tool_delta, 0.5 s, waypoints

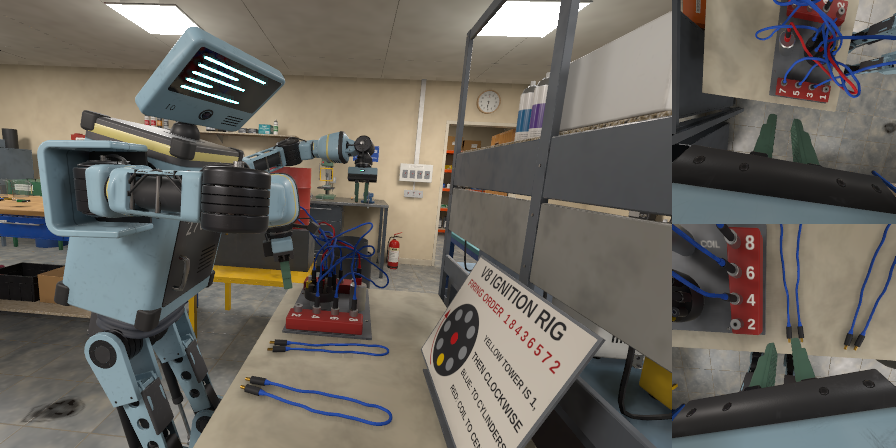R -108 285 796, 17 99 3, 21 0 -98, 21. L 101 104 1251, -3 96 -26, -99 1 14, 21. Base. Camera 455, 1 16 99, 100 -5 0

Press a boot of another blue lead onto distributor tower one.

R474582540502438527500 L499500500 B500500500
